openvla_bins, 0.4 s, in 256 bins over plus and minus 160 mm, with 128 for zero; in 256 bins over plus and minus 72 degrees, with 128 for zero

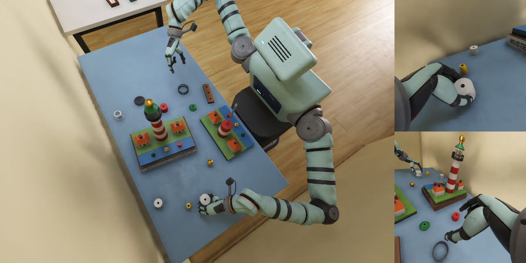R -86 -291 791, 28 62 73, -66 68 -32, 40, tips 13 3 105, 13 75 106, 5 37 62. L 33 286 738, -37 -1 93, 76 -58 29, 35, tips 13 -14 104, 17 -61 105, 3 -63 105. Base. Camera 819, 5 -39 -92

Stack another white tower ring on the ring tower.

128 128 128 128 128 128 127 128 128 128 128 128 128 128 128 128 137 88 85 128 133 137 65 128 128 128 128 128 128 128 128 128 128 128 128
